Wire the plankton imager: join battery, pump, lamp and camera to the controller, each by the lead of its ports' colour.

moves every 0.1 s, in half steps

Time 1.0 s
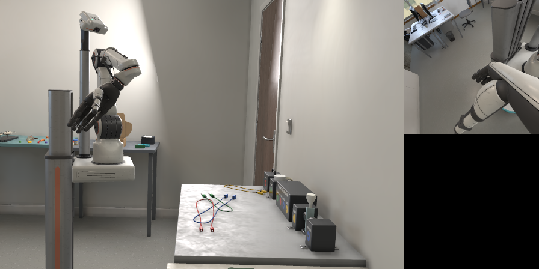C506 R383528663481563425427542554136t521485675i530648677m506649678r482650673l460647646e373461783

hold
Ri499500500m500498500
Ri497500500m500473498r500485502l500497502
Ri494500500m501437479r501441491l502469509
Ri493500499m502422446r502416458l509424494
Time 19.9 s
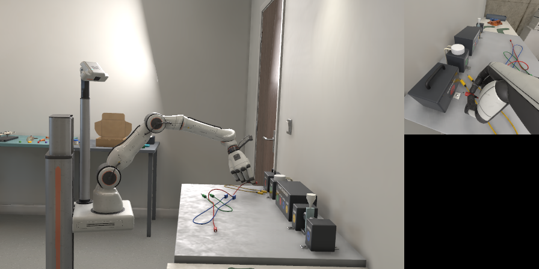C506 R573615779548588506500507400000t524552655i526578657m509564589r485561579l469560572e441540777

R520498499499498502500
R524498500
R524498500499496502500
R521496497
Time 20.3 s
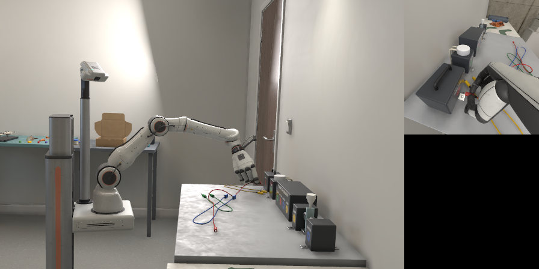C506 R578615779546589506502506400000t524552655i526578657m509564589r485561579l469560572e445544778

R518496498
R514496500
R512498501
R508498498
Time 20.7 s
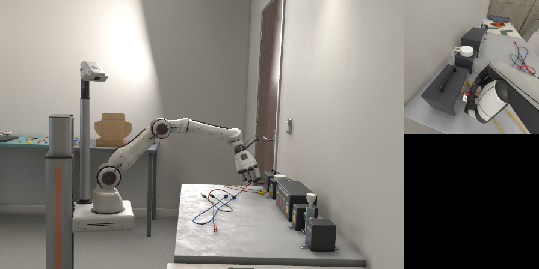C506 R581614779546588507502507400000t524552655i526578657m509564589r485561579l469560572e448547779

R506498499
R506498499t502506497i501495497
Rt502507496i501494496
Rt502508496i501493496
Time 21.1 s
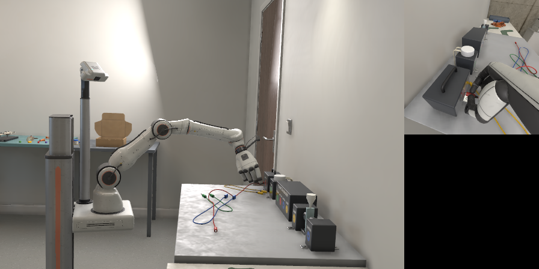C506 R582615779546588507502507400000t524552655i526578657m509564589r485561579l469560572e449548779

R498496499t502509496i502492495
Rt502513494i502488493m500499501r500500501l501499501
Rt504522488i505479487m500499502r500499502l501499502
R501498498t504527485i505475484r500500501l501499501
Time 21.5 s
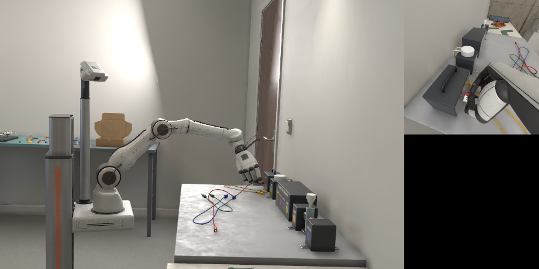C506 R582615779546588507502506400000t524552655i526578657m509563590r485560581l469559573e449548779

R503498499t505529483i506473481m500500501
R504498501t506532480i507470478m500500499r500501499
R506498499t506533479i507469476l500500499
R507496500r500500499
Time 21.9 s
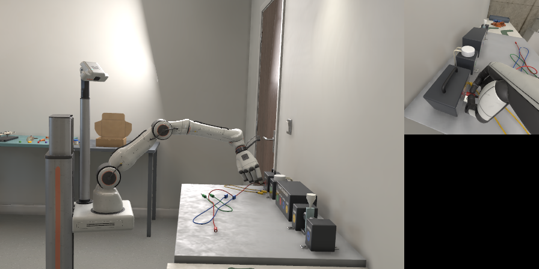C506 R583615779546588507502507400000t524553655i526578658m509563590r486561580l469559573e450549779

R509496501
R510498500
R512498501
R514496500
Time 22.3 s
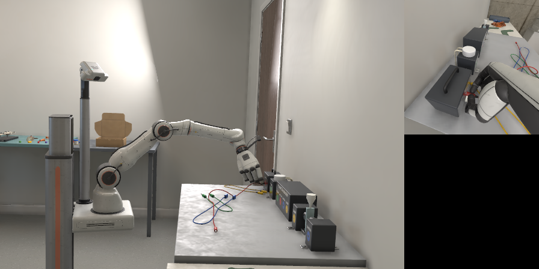C506 R584615779546588506501507400000t524553655i526579658m509563589r486561580l468559572e450550779

R512498501
R512498501
R514498500
R516498501
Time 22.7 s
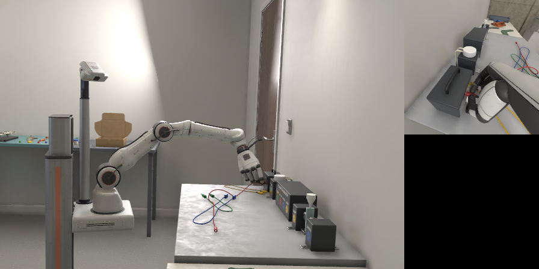C506 R585614780546588507501507400000t522554655i526579658m509563589r486561580l468559572e452551779

hold
hold
R510500500
R506500499
R504500501
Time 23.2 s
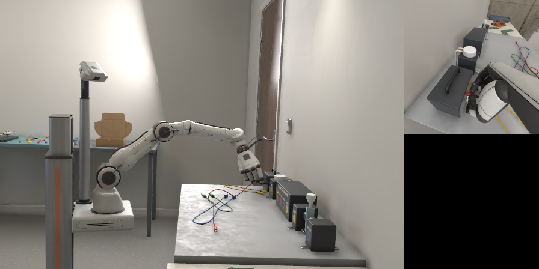C506 R585614780547588507501507400000t522554655i526579658m509563589r486561580l468559572e451551779

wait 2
R503500499500500500500
R501502498t506525485i506475483
R501502498502500501500t502509496i502491495
Rt500499500i500501500
